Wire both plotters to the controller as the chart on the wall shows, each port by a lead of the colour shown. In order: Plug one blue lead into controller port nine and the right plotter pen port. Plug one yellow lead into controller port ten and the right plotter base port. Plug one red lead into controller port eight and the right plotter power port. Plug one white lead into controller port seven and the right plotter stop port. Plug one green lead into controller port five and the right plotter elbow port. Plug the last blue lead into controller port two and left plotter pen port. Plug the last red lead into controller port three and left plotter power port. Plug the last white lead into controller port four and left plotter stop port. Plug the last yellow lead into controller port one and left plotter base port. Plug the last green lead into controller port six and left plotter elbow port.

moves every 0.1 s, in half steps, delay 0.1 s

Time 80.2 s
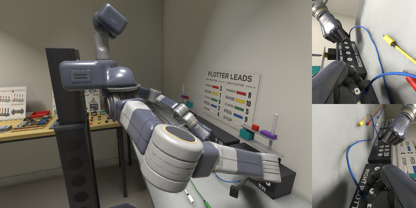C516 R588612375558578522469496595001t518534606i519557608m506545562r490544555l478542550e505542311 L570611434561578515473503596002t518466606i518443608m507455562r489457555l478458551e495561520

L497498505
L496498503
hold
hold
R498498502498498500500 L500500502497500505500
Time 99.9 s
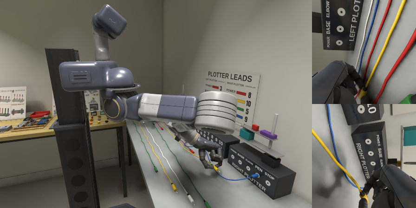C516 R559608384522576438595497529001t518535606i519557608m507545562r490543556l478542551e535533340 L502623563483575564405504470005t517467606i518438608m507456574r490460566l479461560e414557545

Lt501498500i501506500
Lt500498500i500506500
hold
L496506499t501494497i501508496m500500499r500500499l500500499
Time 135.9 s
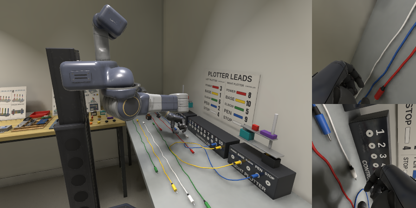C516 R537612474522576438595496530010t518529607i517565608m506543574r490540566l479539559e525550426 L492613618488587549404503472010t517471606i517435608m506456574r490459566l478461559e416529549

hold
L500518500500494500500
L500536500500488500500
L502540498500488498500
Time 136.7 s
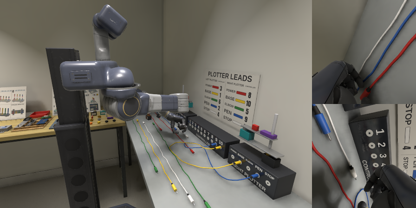C516 R537612474522576438595496530010t518529607i517565608m506543574r490540566l479539559e525550426 L492622618485587548407504464010t517471606i517435608m506456574r490459566l478461559e417540549

hold
Lt501500501
Li500501500
Lt501497501i500504500
Lt501496500i501505500
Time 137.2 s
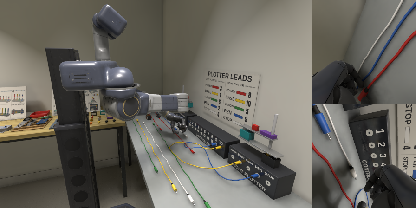C516 R537612474522576439595496530010t518529607i517565608m506543574r490540566l479539559e525550426 L492623618485586548407504464010t517471606i517435608m506456574r490459566l478461559e417541549

Li501505500
Lt501497500i501505500
Li500505500
Lt500498500i500505500
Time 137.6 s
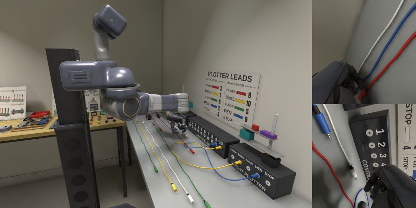C516 R537612474522576438595496530010t518529607i517565608m506543574r490540566l479539559e525550426 L493623618485586548407504464004t517467606i518440608m506456574r490459566l478461559e417541549

Lt500498500i500505500
Lt501498499i501503499
Lt502490495i502511494m500500497r500500498l500500498
L495506497t503482490i504517489r500500497l501500497
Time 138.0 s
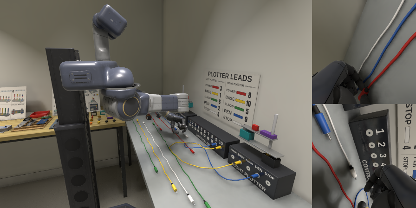C516 R537612474522576439595496530010t518529607i517565608m506543574r490540566l479539559e525550426 L493623618485586548407504464001t517465606i519442608m506456574r490459566l478461559e417541549

L495504497t503480488i504519487m500500497
L495496497m500500497r500500497l501499498
L497486496m500500497r500500497l500500498
L499472494t502482489i503518488m500500497l500500498e505472503
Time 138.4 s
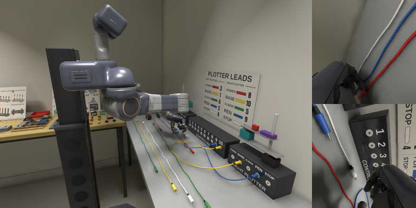C516 R537612474522576438595496530010t518529607i517565608m506543574r490540566l479539559e525550426 L492623618485587548407504464001t518465606i519443608m506456570r490459562l479460556e417540549

L500462492t501486492i502514492m500500497r500500497l500500498e504464501
L504456487t501491495i501510495m500500497l500499498e500470500
L503454485m500500497r499500497l500499498
L503456485m500500497l500499498
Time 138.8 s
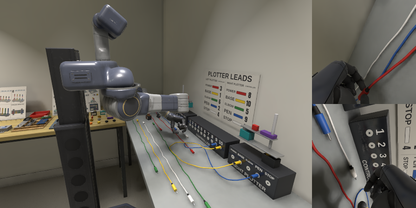C516 R537612474522576438595496530010t518529607i517565608m506543574r490540566l479539559e525550426 L493615616485586548407504464001t517465606i519443608m506456566r491460559l479460553e416534549

L503464485r500499498l500499498
L502480489
L499492496m500499499l500499499
Lr499499499
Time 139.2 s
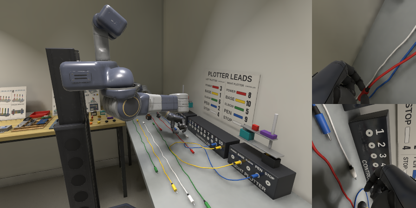C516 R537612474522576438595496530010t518529607i517565608m506543574r490540566l479539559e525550426 L494609614485586548407504464001t518465606i518443608m506456564r490459557l478459551e415529548

hold
L498498500
L493498516
L487498535
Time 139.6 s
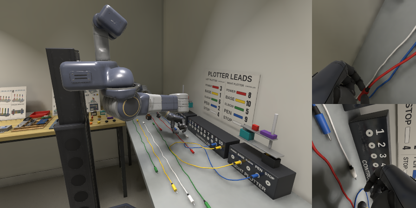C516 R537612474522576438595496530010t518529607i517565608m506543574r490540566l479539559e525550426 L493609615485587548407504464001t518465606i518443608m506455563r490458556l478458551e415529548

L483496550500500500500
L483496556
L481498559
L481498559t501489494i503512493r500499500
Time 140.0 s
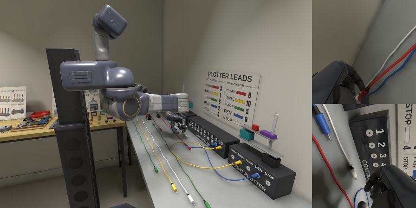C516 R537612474522576439595496530010t518529607i517565608m506543574r490540566l479539559e525550426 L490608626485587548407504464001t518465606i518443608m506455563r490458556l478458551e418530549

L479496557t501487492i503514491
L479496557t501485491i503515490
L479498557t502483490i502517488e538544507
L482498554t503481489i503518487e548536505
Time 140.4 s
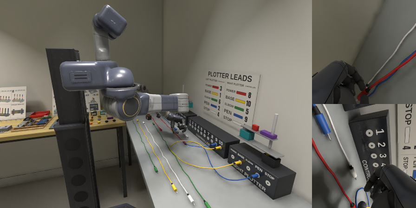C516 R537612474522576439595496530010t518529607i517565608m506543574r490540566l479539559e525550426 L485608641485587547407504463001t516465606i519443608m506455563r490457556l478458551e421542550

L485496546t503480488i504519485e552530506
L486498533
L491498516t503482490i503518487r500499499
L496498503t503484491i503516488
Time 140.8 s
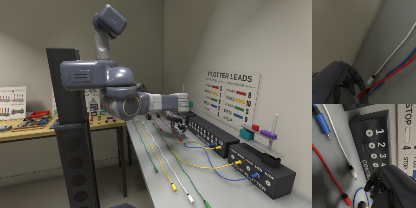C516 R538612474522576438595496530010t518529607i517565608m506543574r490540566l479539559e525550426 L483609650485587547407504464000t516465606i519443609m506455563r490457556l478458551e430548551

Lt503489494i502512491m500499499l500500499
Lt503492496i502510493
hold
Li500510494l500500501
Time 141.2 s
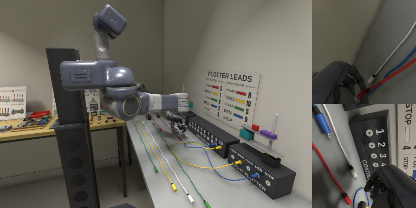C516 R537612474522576438595496530010t518529607i517565608m506543574r490540566l479539559e525550426 L482609651485587548407504464000t517464606i521444608m506454562r490457555l478458550e432549551

hold
L499494494
hold
hold
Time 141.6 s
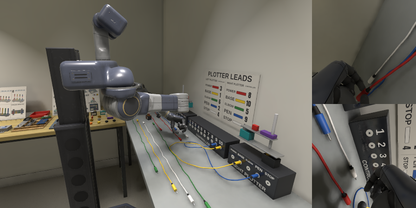C516 R537612474522576438595496530010t518529607i517565608m506543574r490540566l479539559e525550426 L482608651485587548407504464001t517465606i518444608m506454562r490457555l477458551e431548551

hold
R498514492500502500500 L499516494507498503500
R496528489 L499536494516498507500
R496532491 L499542494520498508500
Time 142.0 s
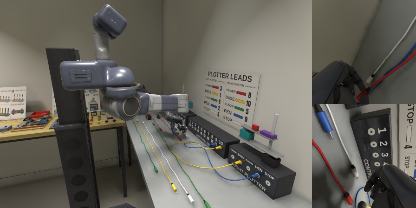C516 R537613473522576438596497529010t518529607i517565608m506543574r490540566l479539559e525551426 L482610651484585549407504463001t517465606i518444608m506454562r490457555l477458551e431549551

R497530494500502500500 L500540492520498508500
R499524496 L500534492515498505500
R499522496 L501530494509500502500
R497518496 L499522496505500503500
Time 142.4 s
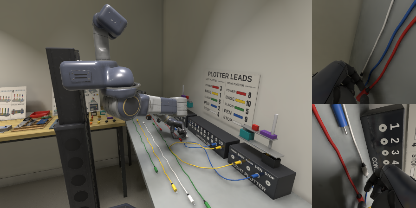C516 R537621472521575438596497528010t518529607i517565608m506543574r490540566l479539559e524555426 L482620651478577561407504462001t517465606i518444608m506454562r490457555l477458551e429552550

R498512498 L499516494
R500506498 L499506494
L499504494500500500500t501490495i502511493m500501501l501500500
Lt502488494i503512492
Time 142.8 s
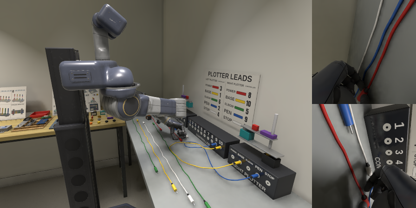C516 R537623472521576438596496528010t516529606i517565608m506543574r490540566l479539559e523556426 L482622651477575562407503462001t517465606i518443608m506454562r490457555l477458551e430555550

Rt502500500 Lt502486492i503514490
Ri500499500 Lt502484491i504516489
Rt502502499i501497499m500500498r500500498l500500499 Lt503481489i504518488
Rt502505499i501495498m500500497r500500497l500500497 Lt503479487i504520486
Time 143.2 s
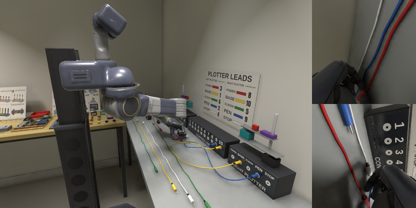C516 R537623472521576438596496528010t516529606i518565607m506543574r490540566l479539559e523556426 L482622651478575562408503462001t517465606i518443608m506455563r490457555l478458551e431555550

Rt501507498i501493497m500500497
Rt502513496i502488495m500500497r500500497
Rt503517492i503484492m500500497r500500497l501501498 Lt504480488
Rt503516492m500500497l501501498
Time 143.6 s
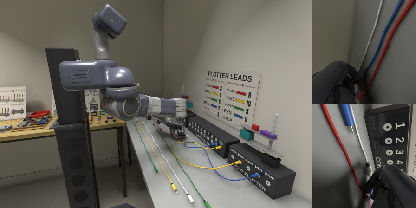C516 R537623472521576438596497528001t517535604i519559605m506543570r490540563l479539556e523556426 L482622651478575562408504462000t516464606i519443608m506455563r490457555l478458551e431555550

R499500496t503517491i503484492m500500497r500500497l501501498 L499502494
R499494496t503518490i503483491m500500497l500500498 L499494494e501490504
R500484498t503518489i503482490m500500497r500501497l500500498 L499484494e497478505
R498472500t503517489i503484490m500500497l500500498e501480506 L501468494507500503500e493462507
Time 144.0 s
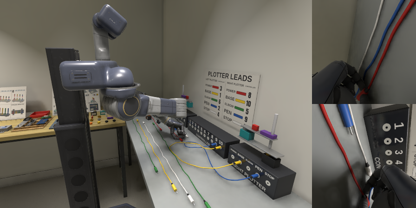C516 R537622472521576438596497528000t517536606i519558607m506543566r490540560l479540554e523556426 L482622651477576561407503462000t516465606i519444609m506455563r490457555l478458551e430554550

R496464501t502513492i502488493m500500497r500501497l500501498 L500460492513500506500t503484491i503516489m500500499e493446505
R496462503t501508495i501492496l500501498 L500460488513500506500t502487494i502513492e495452507
R497464507t501509494m500501498r500501498 L501466484511498504500t502491496i501510494
R496466509l500501499 L503466483511498502500i502510494
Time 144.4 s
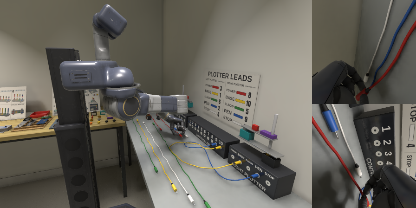C516 R537615473521576438596497528000t518535607i518558607m506543563r490541557l478541551e524552426 L483614650475569568407503463000t516464606i519444609m506455562r490457555l478458551e428544551

R496466509m500502499r500502499 L505466485511500502500t502490495
R495470507 L502468487509500504500
R496484503 L500482492
hold
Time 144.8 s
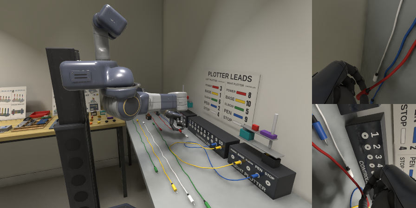C516 R536608476521576438596497528001t518535606i518558607m506545562r490543555l478542550e524548428 L483607647473564572407503462000t516464606i520444609m506455562r490457555l478458551e422544550

L500498498
hold
hold
hold
hold
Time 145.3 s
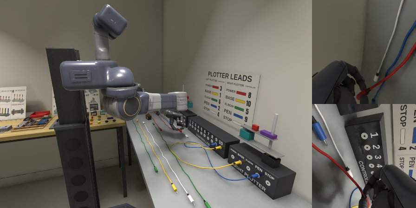C516 R536608476521576438596497528001t518535606i518558607m506545562r490543555l478542550e524548428 L484607647473564572407503462000t516464606i520444609m506455562r490457555l478458551e422544550

hold
R499500496
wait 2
R500498498
hold
Le497522496
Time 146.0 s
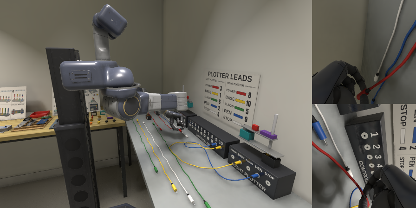C516 R536608475521576438596497528001t518536606i518558607m506545562r490543555l478542550e524548428 L484607647473564572407503462000t516464606i520444609m506455562r490457555l478458551e422544550

Rt500508495i502492495m500500501 Le493540493
L497498496e492546489
Le496544491
Le500544490
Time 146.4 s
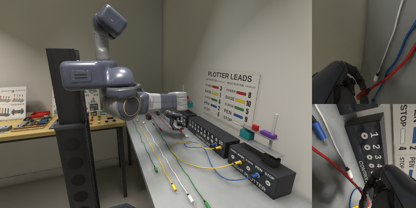C516 R536608476521576438596497528001t517535606i519558607m506545563r490543555l478542550e524548428 L484607647473564572407503462000t516464606i520444609m506455562r490457555l478458551e420551549

Le504548487
Le506544487
Lt503490495m500500501e509544486
Le513546485
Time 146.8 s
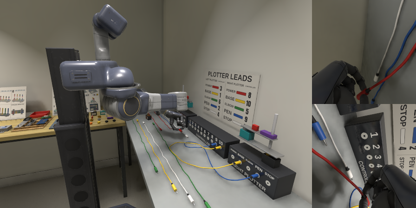C516 R536608475521576438596497528001t517535606i519558607m506545563r490543555l478542550e524548428 L484607647473564572407503462000t516464606i520444609m506455562r490457555l478458551e420560546

L500498498502500500500e517544484
Le519542484
Le524540485
R499504496 L495502497498500500500e522530488
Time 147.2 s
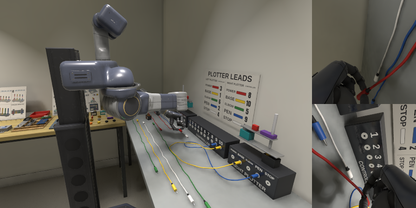C516 R536608475521576438596497528001t517535606i519558607m506545563r490543555l478542550e524548428 L484607647473564572407503462000t517465606i520444609m506455563r490457555l478458551e423570542

R498522492500502502500 L484518503487506498500e513502502
R498540488501502504500 L475536509479510496500
R498548490501502504500 L478544511478510494500t503489494i500511493
R499546494501502504500 L487544507483510495500t503490495i500510494
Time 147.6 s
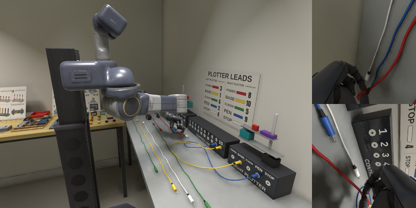C516 R536615474519576438596499527001t517535606i519558607m506545563r490543555l478542550e524551427 L480614649478572566406501467000t517465606i520444609m506455563r490457555l478458551e425572542

R499536496e491514506 L494538501489506498500
R499524496 L497526496
R497510496 L499512494
hold
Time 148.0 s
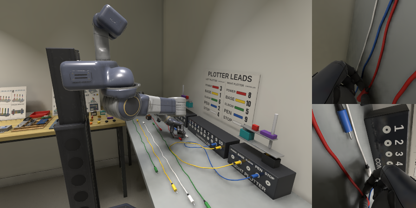C516 R536622474517576438596500527001t517535606i519558607m506545563r490543555l478542550e522555427 L479622650481577561405500470001t518465606i518444608m506455563r490457555l478458551e430571543

hold
Lt501489495
hold
Lt501488494i502511494
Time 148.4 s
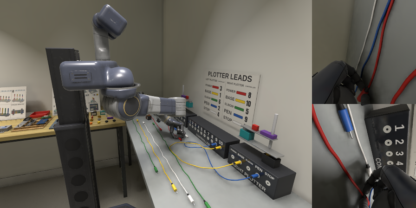C516 R536622474517576438596500527001t517535606i519558607m506545563r490543555l478542550e522555427 L479622649481577561405500470001t518465606i518444608m506455563r490457555l478458551e430572543

Rt500504498i500496498 Lt500494497i501506497
Rt500499500i500501500 Lt501500500i500501500
Rt500498500i500502500 Lt501502500i500498500
Rt500496501i500503500 Lt501503500i500497500
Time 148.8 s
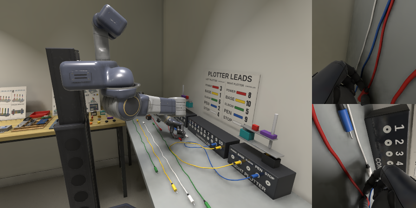C516 R536622474517576438596500527002t517535606i519558607m506545563r490543555l478542550e522555427 L479622649481577561405500470002t518466607i518443609m506455563r490457555l478458551e430572543

Rt500495501i499505500m500499503r500499502l500499501 Lt500504499i499496499
Ri499505500m500499506r500498506l501498505 Lt499506500i499492499m500501503r500502502l500501502
Rr500499504l500498504 Lm500500506r500501504l500501503
Rm500500506r500497504l501498506 Lt499500501i499496500m500500506r500502507l500501503
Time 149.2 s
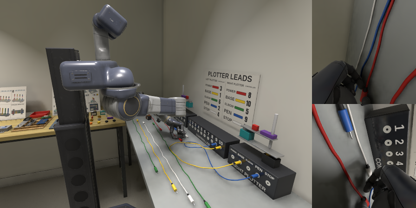C516 R536622474517576438596500527008t517531607i518563607m506544566r490542558l478541552e522555427 L479622649481577561405500470008t518470606i518439608m506455563r490457556l478458551e430572543

R500494498m500500505r500499505 L498490498m500500506l501502505
R500484498m500499505l501499504 L498480498t500498500i500501500m500501505r500500504l501502505
R499474496502500498500i499500501l500500502 L499470496500500498500m500501504r500500502l500500503
R498468492504500497500r500500502 L499464496499500496500m500500502r500500502l500500502
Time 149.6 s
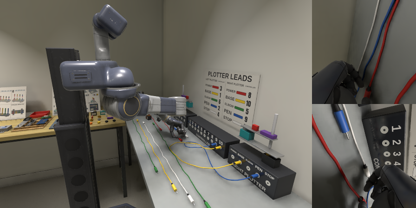C516 R536620474517576438596500527009t517530607i518565607m506544573r490540564l479539559e523554427 L479620650481577561405500470010t518471607i517435608m506456572r490459563l478461557e430571543

R500464490506500497500l500500501 L497464496497500494500m500500502
R502466489506500497500 L497466496497500494500
R500476492504500497500 L499474496499500496500m500500501r500501501l501500501
L500486498500500498500
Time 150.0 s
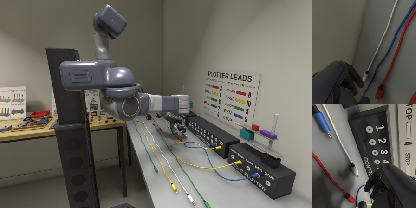C516 R536613472519578441596496527009t517530607i517565608m506543574r491540566l479539560e526551425 L479613649484578560405504470010t518470607i517435608m506457574r490459565l478461559e427570544

Lr500501501
hold
hold
R501510494498494500500 L497510496502492500500
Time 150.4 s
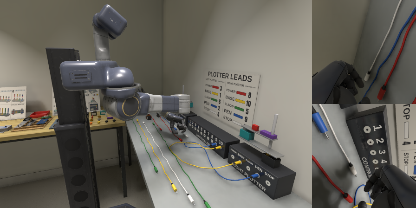C516 R536612472520578441596496527009t517530607i517565608m506543574r490540566l479539560e526551424 L480612650484579560405504470010t518470607i517435608m506457574r490460566l479461559e427569544

R502530487496484499500 L497530496505480503500
R504540487494480499500e504510491 L500538498507476503500e510508498
R502538489496484499500e501506496 L502536498506480501500
R499530494498490498500e496512501 L500530498504488501500
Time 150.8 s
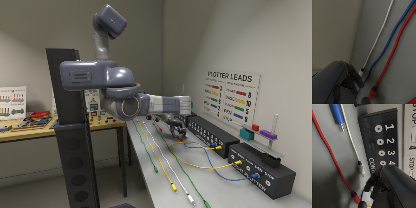C516 R537619470527576441593497537009t517530607i517565608m506543574r490540566l479539560e527552423 L479619650475576560410504457010t518470607i517435608m506457574r490460566l479461559e428571543

R497524496 L499522496
R498514498 L497512496
Rt501499500
R500504498 Lt501501501
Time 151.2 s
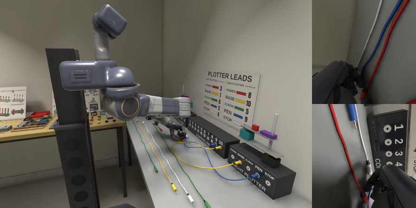C516 R537623470529575441592496540009t516530606i517565608m506543574r490540566l479539560e527554423 L479623650473575560411504454009t517470606i517435608m506457574r490460566l479461559e430572543

Rt502499500 Lt501502501
Ri500499500 Lt501501501i500501500
Rt502504501i501495500 Lt501496501i501505500
Rt501504501
Ri501495500 Li501505500
Rt501503500i501495500 Li501505500
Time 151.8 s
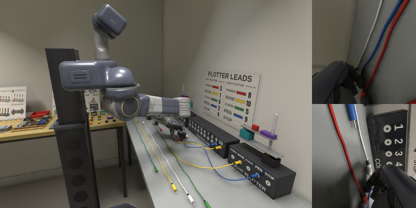C516 R538623470529575441591496540006t517532606i518562608m506543574r490540566l479539560e527555423 L479623650473575560411504454005t517467606i518438608m506457574r490460566l479461559e430572543

Ri500495500 Li500505500
Rt501498500i500495500 Lt500498500i500505500
Rt501496500i501495500 Lt501502500i500501500
Rt501503498i501496498 Lt502493496i502507496m500500498r500500499l500500499
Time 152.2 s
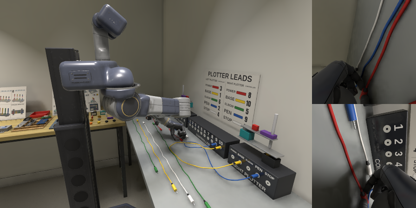C516 R538623470529575441592496540002t517534606i518559608m506543574r490540566l479539560e527554423 L479622650473575560411504454002t517466606i518442608m506457574r490460566l479461559e430572543

Rt502512495i502489494m500500497r500500498l500500498 Lt503486492i503514491m500500497r500500497l500500497
Rt502520490i503484489r500500497l501500497 Lt503481489i504518488m500500497
R495498497t503519490i504483489m500500497 L497500494m500500497r500500497
R497490496t503519489i504482488m500500497r500500497l501501497 L497492494t503481489i504519488m500500497r500500497l501499498
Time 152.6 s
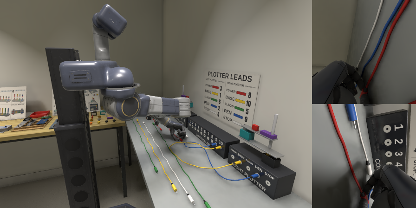C516 R538623470529575441592496540001t517534606i518557607m506543572r491540564l479539558e527555423 L479622650473575560411504454001t517465606i519442607m506457572r490460563l479460557e430572543

R498478500t503520488i504481487m500500497r500500497 L499478494503500504500t503481488m500500497l501499498
R496468503t502516491i503485491m500500497l500500498 L501464494509500504500t502482489i504517489m500500497r500500497l501499498
R494460503t501511494i502489494m500500497r499500497l500500498 L502456489513500506500t501487492i503513492m500500497r500499497l500500498
R495454505t501509495i502491495m500500497l500500498 L503454485514500508500t501491495i502509495m500500497l500500498
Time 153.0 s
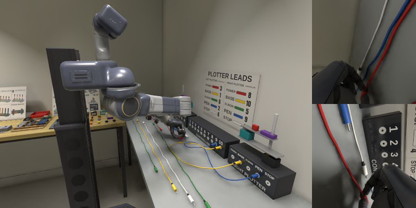C516 R537620471529575441592497540001t518535606i519557608m506543569r491540561l479540555e527553422 L479620650472574561411503454001t518465607i518443608m506457568r490460561l479460555e428572542

R494456509m500500497r500501497l500501498e498474511 L505456485514498508500m500500497r500499497l500500498
R494462511m500500497l500501498e496474511 L505460485511498506500m500500497l500499498
R495474507 L502472489507500503500m500499498r500499498
R496488503m500501498r499501499l500501499
